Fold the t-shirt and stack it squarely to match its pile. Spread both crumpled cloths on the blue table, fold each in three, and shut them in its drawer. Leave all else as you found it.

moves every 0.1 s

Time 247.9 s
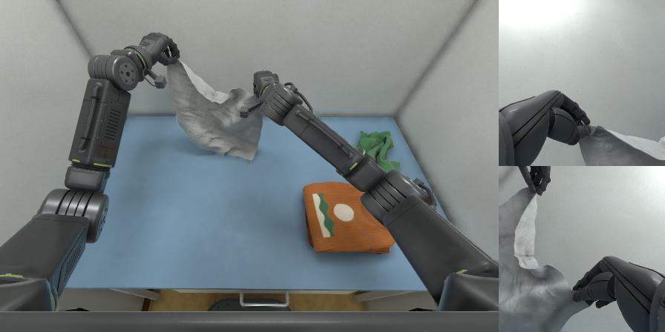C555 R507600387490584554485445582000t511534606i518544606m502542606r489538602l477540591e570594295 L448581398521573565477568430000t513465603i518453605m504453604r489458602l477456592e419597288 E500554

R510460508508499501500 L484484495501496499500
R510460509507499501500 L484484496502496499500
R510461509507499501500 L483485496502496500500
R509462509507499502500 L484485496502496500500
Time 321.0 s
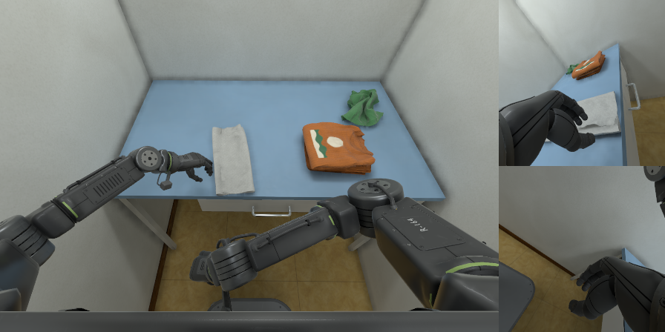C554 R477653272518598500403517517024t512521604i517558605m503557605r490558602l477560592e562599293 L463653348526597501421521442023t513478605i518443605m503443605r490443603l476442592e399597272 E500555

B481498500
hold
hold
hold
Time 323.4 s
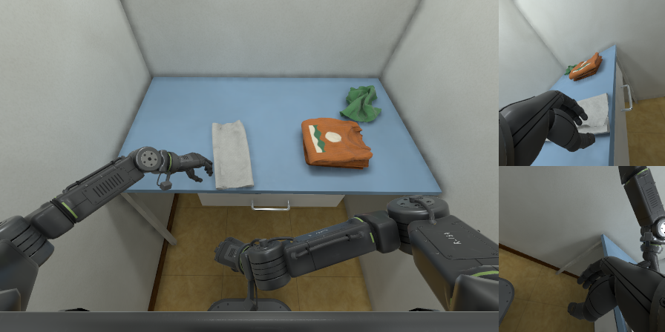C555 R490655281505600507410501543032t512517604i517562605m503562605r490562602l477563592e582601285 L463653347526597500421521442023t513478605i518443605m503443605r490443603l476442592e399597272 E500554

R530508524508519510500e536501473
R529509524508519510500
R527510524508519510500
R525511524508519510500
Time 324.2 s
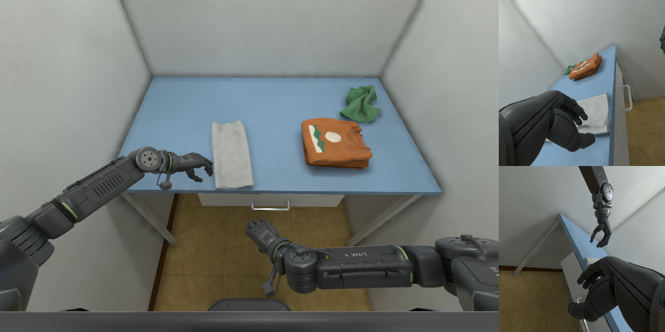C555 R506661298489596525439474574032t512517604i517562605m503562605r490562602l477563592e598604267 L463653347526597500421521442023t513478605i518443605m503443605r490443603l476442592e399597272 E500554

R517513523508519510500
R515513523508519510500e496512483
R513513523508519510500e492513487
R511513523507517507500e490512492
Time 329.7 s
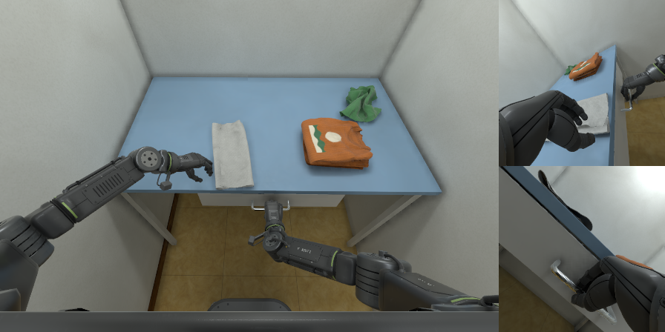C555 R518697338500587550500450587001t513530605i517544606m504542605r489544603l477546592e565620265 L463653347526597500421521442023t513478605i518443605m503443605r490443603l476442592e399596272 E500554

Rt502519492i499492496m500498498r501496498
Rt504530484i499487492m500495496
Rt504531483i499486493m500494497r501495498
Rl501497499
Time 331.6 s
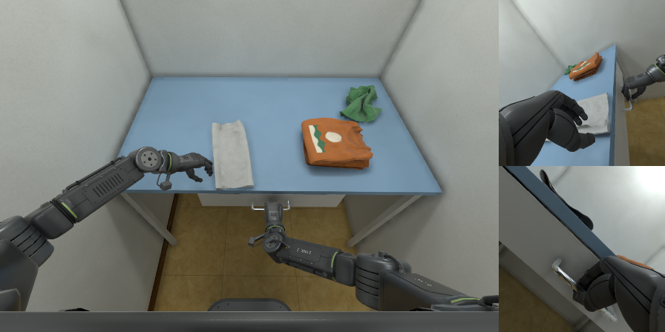C555 R518697337500587550499450587000t513535603i518542604m503541604r490543603l476547592e565620264 L463653346526597500421521442023t513478605i518443605m503443605r490443603l476442592e399596271 E500554

R500498488
R500497486
R500497484
R500497483
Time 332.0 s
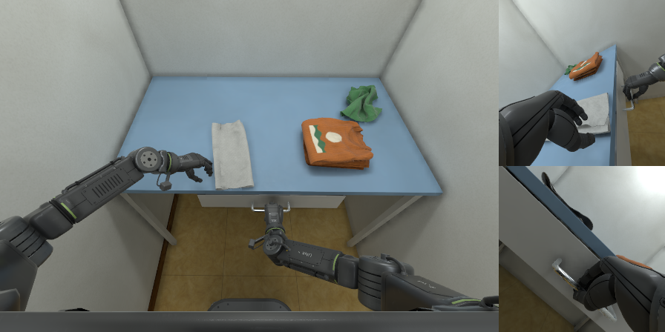C555 R518697335500587550499450587000t513536603i518544604m503542604r490544603l476548593e566621262 L463653346526597500421521442023t513478605i518443605m503443605r490443603l476442592e398596270 E500554

R500497483
R500497484
hold
hold
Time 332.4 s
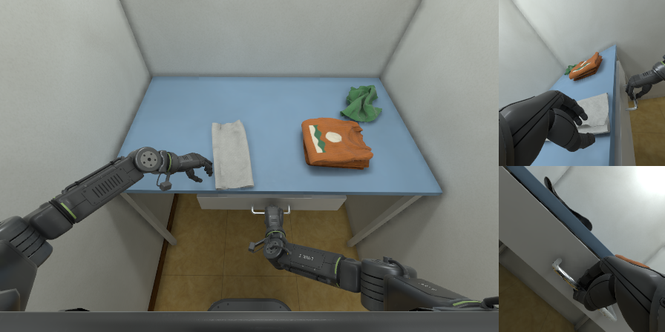C555 R518697332500587550499450587000t513536603i518544604m503542604r490544603l477548593e567621261 L463653346526597500421521442023t513478605i518443605m503443605r490443603l476442592e398596270 E500554

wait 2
R500497491
R500497489
R500497487
R500497484
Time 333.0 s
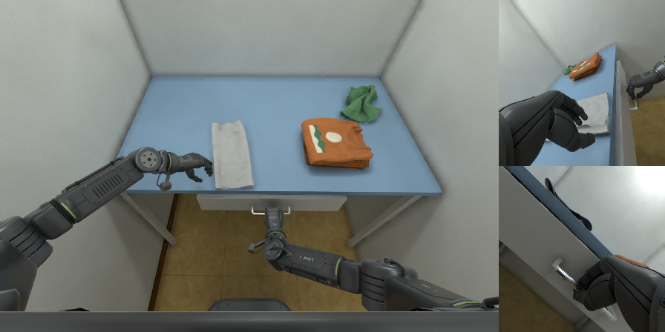C555 R518697331500587550499450587000t513536603i518544605m503542604r490544603l477548593e568621260 L463653346526597500421521442023t513478605i518443605m503443605r490443603l476442592e398596270 E500554

R500497482
R500497479
R500497477
R500497475
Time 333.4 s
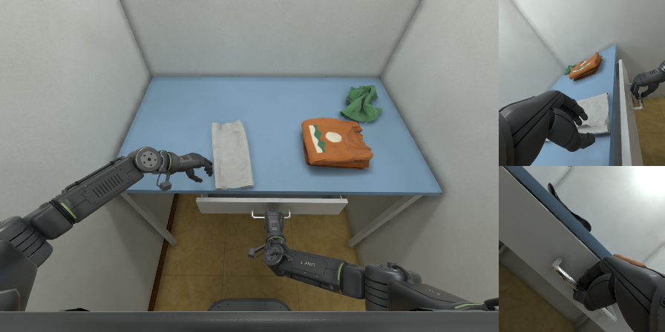C555 R518697327500587550499450587000t513536603i518544605m503542604r490544603l477548593e569621258 L463653346526597500421521442023t513478605i518443605m503443605r490443603l476442592e398596270 E500554

R500497473
R500497472
R500497471
R500498471
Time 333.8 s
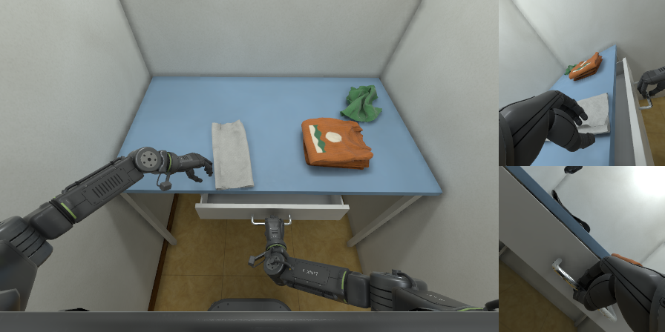C555 R518697321500587550499450587000t513536603i518544605m503542604r490544603l477548593e571622255 L463653346526597500421521442023t513478605i518443605m503443605r490443603l476442592e398596270 E500554

R500498470
R500498470
R500498470
R500498470
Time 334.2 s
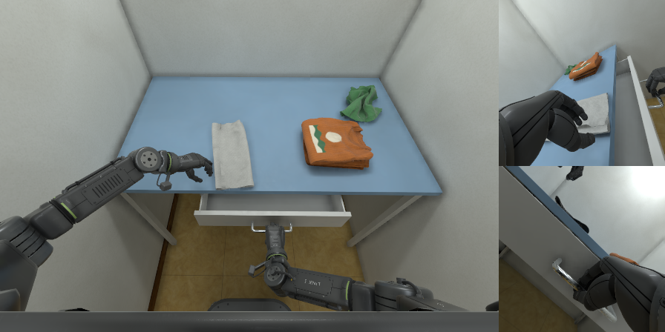C555 R518697315500587550499450587000t513536603i518544605m503542604r490544603l477548593e573623252 L463653346526597500421521442023t513478605i518443605m503443605r490443603l476442592e398596271 E500554

R500498470
R500498470
R500498470
R500498470
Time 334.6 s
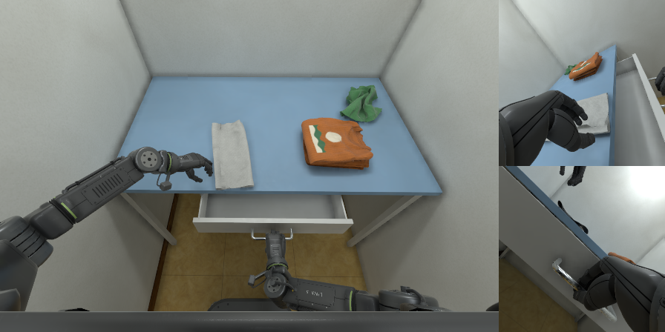C555 R518697308500587550499450587000t513536603i518544605m503542604r490544603l477548593e574623248 L463653346526597500421521442023t513478605i518443605m503443605r490443603l476442592e398596271 E500554

R500498470
R500498470
R500498470
R500498471
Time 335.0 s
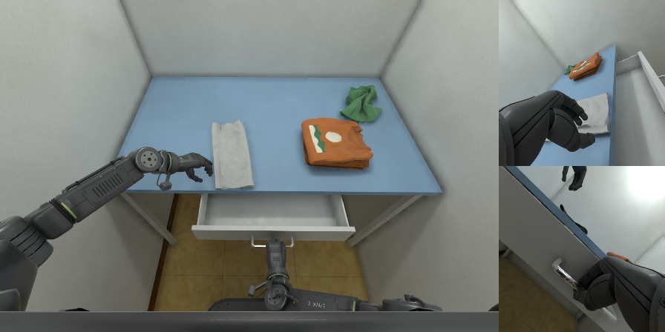C555 R518697301501587550499450587000t513536603i518544605m503542604r490544603l477548593e575623244 L463653346526597500421521442023t513478605i518443605m503443605r490443603l476442592e398596271 E500554

R500498472
R500498473
R500498476
R500498478
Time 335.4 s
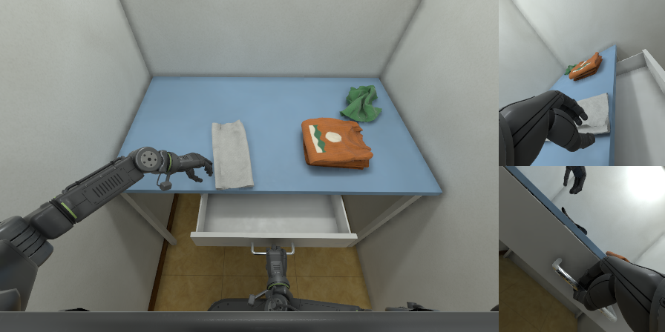C555 R518697296500587550499450587000t513536603i518544605m503542604r490544603l477548593e575624241 L463653346526597500421521442023t513478605i518443605m503443605r490443603l476442592e398596271 E500554

R500498480
R500498483
R500498485
hold
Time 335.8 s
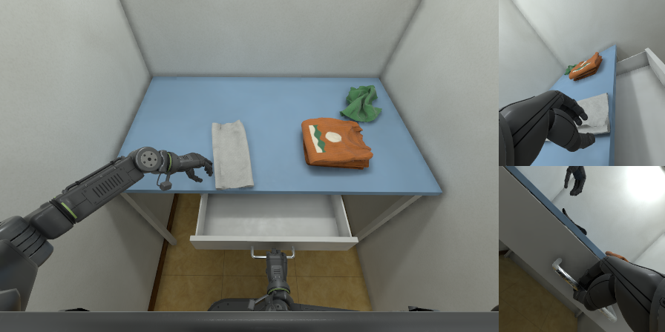C555 R518697293501587550499450587000t513536603i518544605m503542604r490544603l477548593e576624240 L463653346526597500421521442023t513478605i518443605m503443605r490443603l476442592e398596271 E500554

hold
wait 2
R500498490
R500498488
R500498485
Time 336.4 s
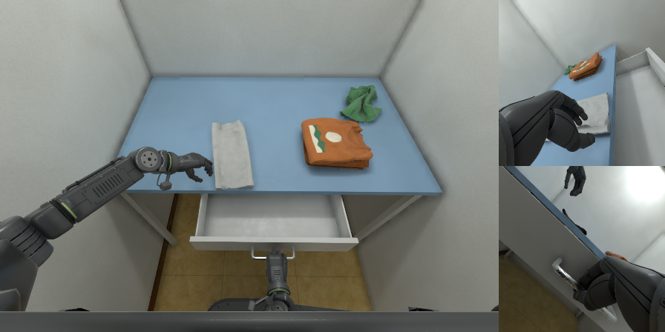C555 R518697293501587550499450587000t513536603i518544605m503542604r490544603l477548593e576624239 L463653346526597500421521442023t513478605i518443605m503443605r490443603l476442592e398596271 E500554

R500498484
R500498483
R500497483
R500497483
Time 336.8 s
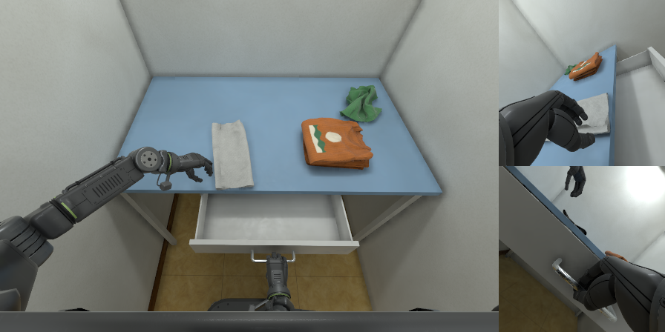C555 R518697290501587550499450587000t513536603i518544605m503542604r490544603l477548593e576624238 L463653346526597500421521442023t513478605i518443605m503443605r490443603l476442592e399596271 E500554

R500497484
R500498484
R500498483
R500498483
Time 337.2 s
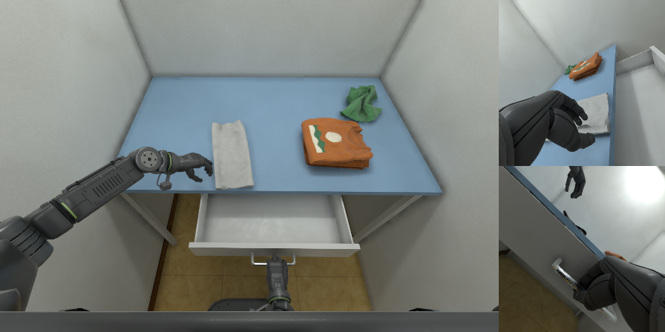C555 R518697287501587550499450587000t513536603i518544605m503542604r490544603l477548593e576624237 L463653346526597500421521442023t513478605i518443605m503443605r490443603l476442592e399596271 E500554

R500497483
R500497483
R500497484
R500497484
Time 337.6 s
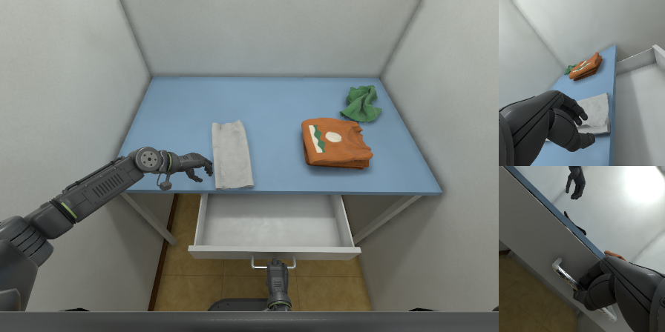C555 R518697285500587550499450587000t513536603i518544605m503542604r490544603l477548593e576624236 L463653346526597500421521442023t513478605i518443605m503443605r490443603l476442592e398596271 E500554

R500497484
R500497483
R500497483
R500497483
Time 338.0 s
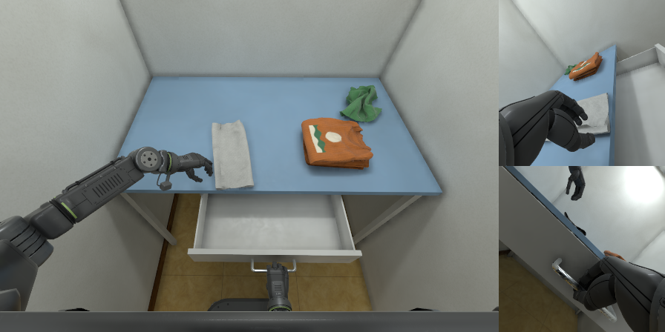C555 R518697283500587550499450587000t513536603i518544605m503542604r490544603l477548593e576624234 L463653346526597500421521442023t513478605i518443605m503443605r490443603l476442592e399596271 E500554

R500497483
R500497483
R500497483
R500497484
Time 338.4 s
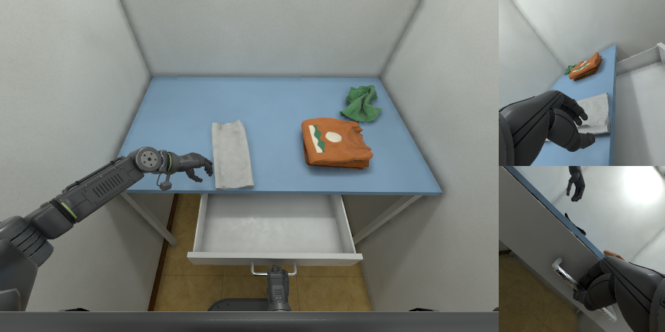C555 R518697280500587550499450587000t513536603i518544605m503542604r490544603l477548593e576624233 L463653346526597500421521442023t513478605i518443605m503443605r490443603l476442592e398596271 E500554

R500497484
R500497483
R500497483
R500497483
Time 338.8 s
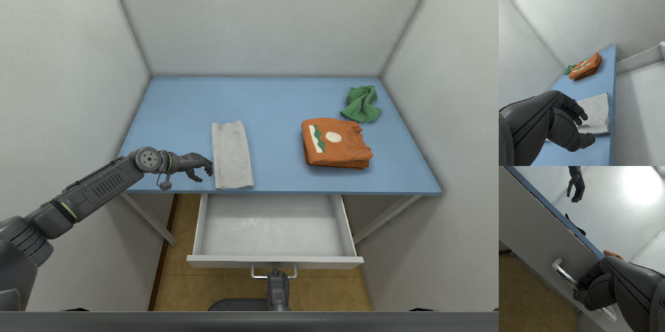C555 R518697278501587550499450587000t513536603i518544605m503542604r490544603l477548593e576624232 L463653346526597500421521442023t513478605i518443605m503443605r490443603l476442592e399596271 E500554

R500497483
R500497483
R500497483
R500497483
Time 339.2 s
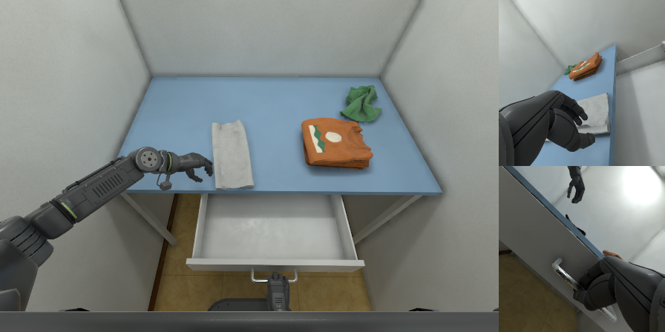C555 R518697275501587550499450587000t513536603i518544605m503542604r490544603l477548593e576624231 L463653346526597500421521442023t513478605i518443605m503443605r490443603l476442592e399596271 E500554

R500497483
R500497483
R500497483
R500497483
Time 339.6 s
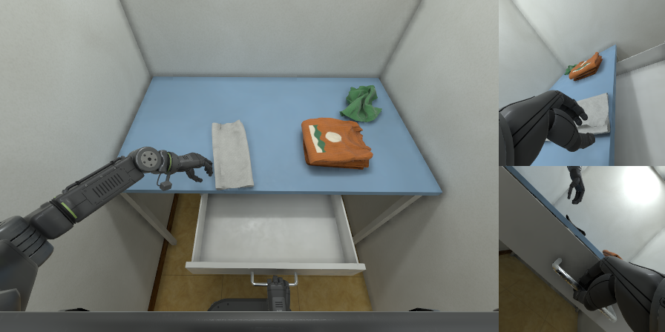C555 R518697273500587550499450587000t513536603i518544605m503542604r490544603l477548593e576624229 L463653346526597500421521442023t513478605i518443605m503443605r490443603l476442592e399596271 E500554

R500497484
R500497484
R500497484
R500497483
